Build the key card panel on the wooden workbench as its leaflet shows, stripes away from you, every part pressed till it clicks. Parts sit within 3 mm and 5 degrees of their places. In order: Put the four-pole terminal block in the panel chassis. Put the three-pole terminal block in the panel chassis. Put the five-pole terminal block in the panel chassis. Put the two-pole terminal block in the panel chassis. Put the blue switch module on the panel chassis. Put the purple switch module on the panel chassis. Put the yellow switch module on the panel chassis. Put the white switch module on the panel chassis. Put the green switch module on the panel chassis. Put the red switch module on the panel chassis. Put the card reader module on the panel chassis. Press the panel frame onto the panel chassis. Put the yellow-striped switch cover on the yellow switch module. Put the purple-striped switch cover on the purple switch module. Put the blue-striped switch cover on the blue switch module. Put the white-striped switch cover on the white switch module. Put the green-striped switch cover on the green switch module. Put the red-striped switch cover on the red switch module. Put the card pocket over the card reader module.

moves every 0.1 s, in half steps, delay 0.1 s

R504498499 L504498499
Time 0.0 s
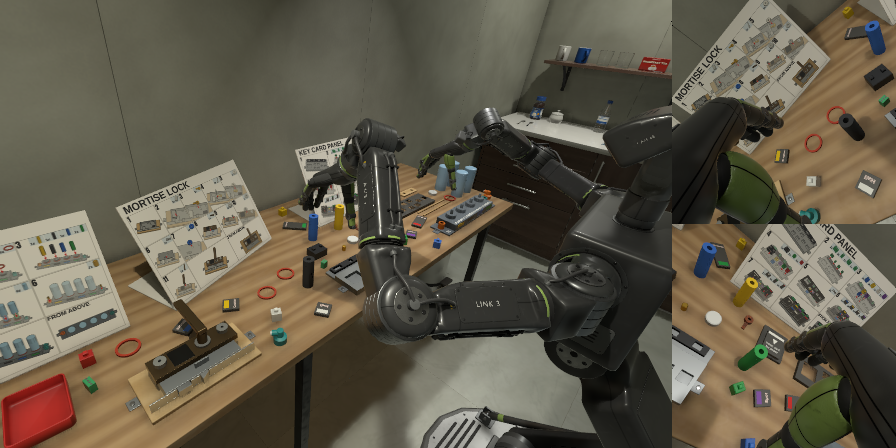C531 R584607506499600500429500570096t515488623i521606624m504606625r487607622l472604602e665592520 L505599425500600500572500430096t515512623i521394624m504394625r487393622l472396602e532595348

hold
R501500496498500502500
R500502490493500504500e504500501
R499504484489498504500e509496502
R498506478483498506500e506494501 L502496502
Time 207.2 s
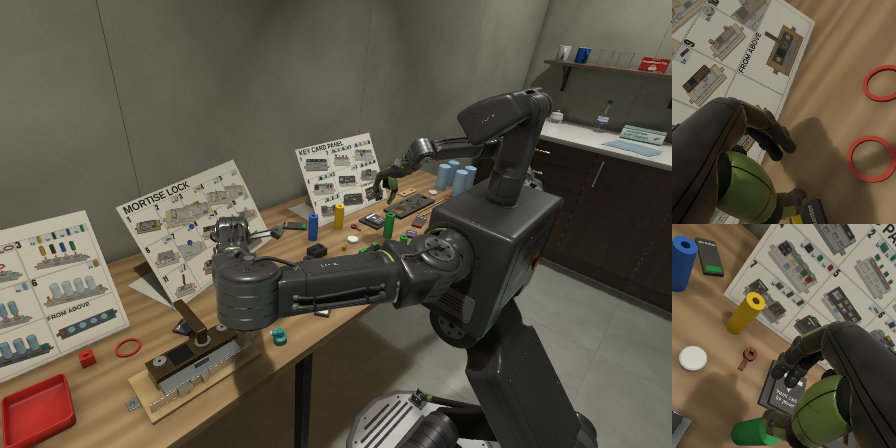C531 R551638533500600500428500569027t514526624i524568625m506568625r490540566l479539559e644586536 L447659443500600500532500405034t515477624i524429625m506428625r490460566l478461560e477593350

hold
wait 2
L504498499
hold
hold
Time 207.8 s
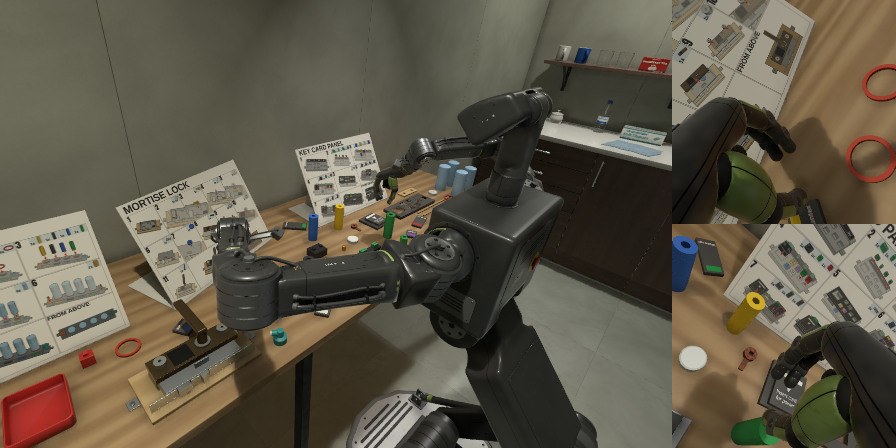C531 R551638533500600500428500569027t514526624i524568625m506568625r490540566l479539559e644586536 L447659443500600500532500405034t515477624i524429625m506428625r490460566l478461560e477593350

hold
B495500500
B483498500
L505494497 B468497499
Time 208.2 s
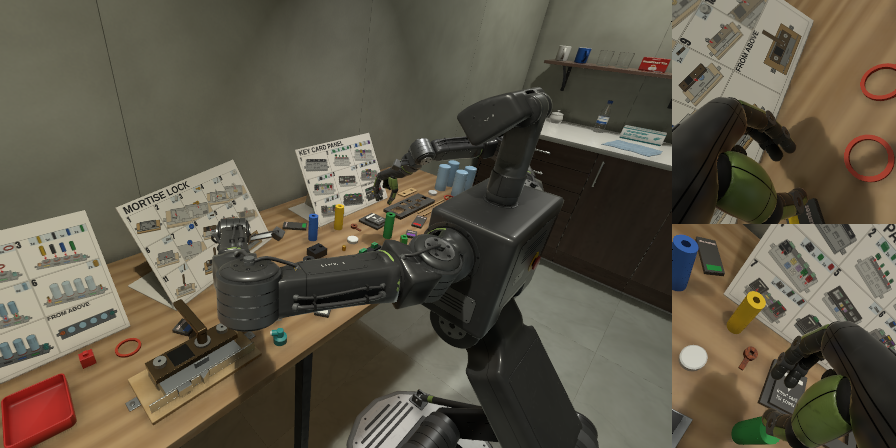C531 R552638532501600499428501569027t514526624i524568625m506568625r490540566l479539559e647586534 L449659442501600500532500405034t515477624i524429625m506428625r490460566l478461560e480593348

B455496499
B449496498
B449495498
B456496499
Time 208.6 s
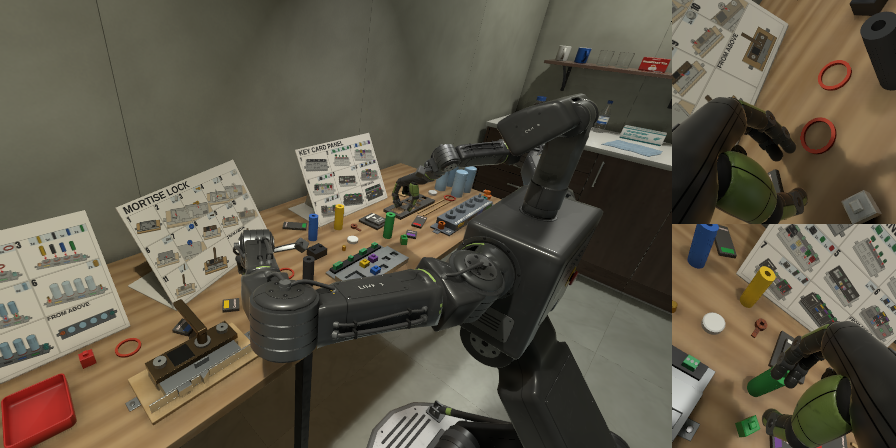C531 R571637517499600500428499570027t514526624i524568625m506568625r490540566l479539559e664586520 L467658427500600501532501405034t515477624i524429625m506428625r490460566l478461560e496593335

B469497500
L493506507 B484499500
hold
hold
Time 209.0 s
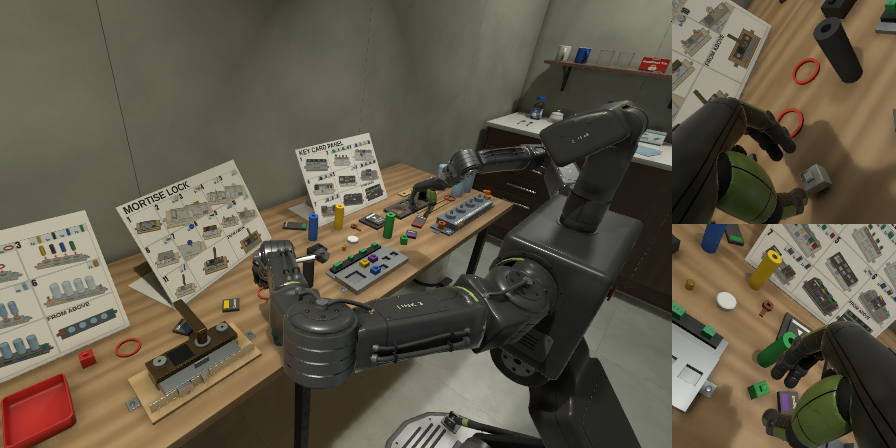C531 R578637512500600500428500570027t514526624i524568625m506568625r490540566l479539559e670586515 L474658423500600501532501405034t515477624i524429625m506428625r490460566l478461560e502593330

hold
hold
hold
hold
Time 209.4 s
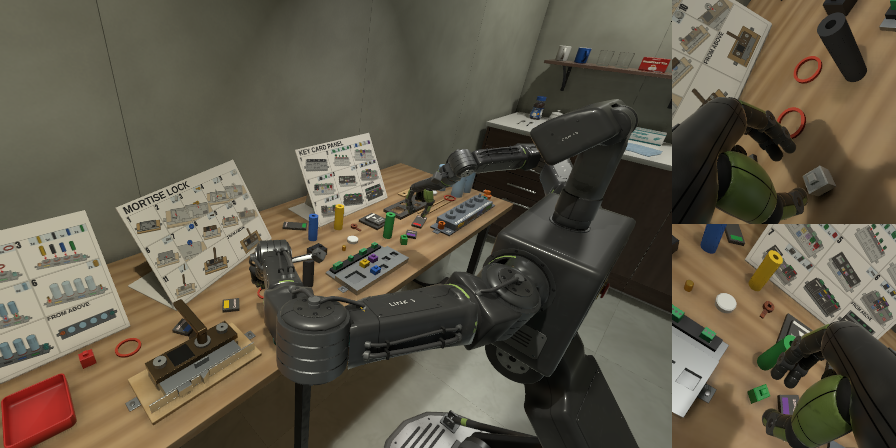C531 R577638512500600500428500570027t514526624i524568625m506568625r490540566l479539559e670586515 L473659423500600500532500405034t515477624i524429625m506428625r490460566l478461560e502593330

hold
hold
R499510506500512500500t501491500i500509500m500509500
R501520514500524500500
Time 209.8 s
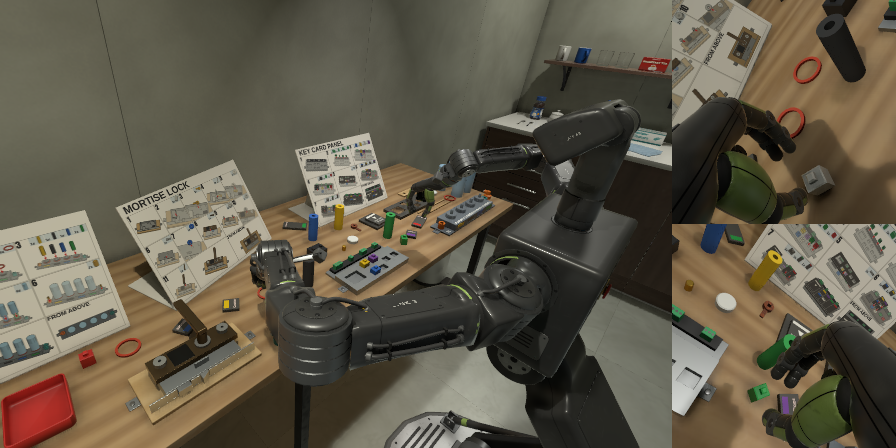C531 R577638513500600500431500572031t515524624i524570625m506570625r490540566l479539559e669586515 L473659423500600500532500405034t515477624i524429625m506428625r490460566l478461560e502593330

R500534522500536500500
R498544531500548500500
R497550535502554500500
R497552535502556500500e444512507
